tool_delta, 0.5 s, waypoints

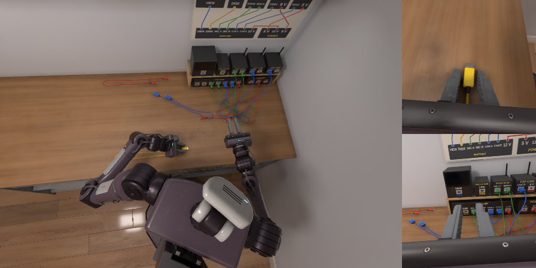R 259 889 375, -19 9 98, 98 0 19, 20. L 44 1132 303, 70 71 9, 13 0 -99, 25. Base. Camera 1149, 12 94 32, 99 -12 0

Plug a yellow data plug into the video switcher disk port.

R500500500 L500501500500500500475 B500500500
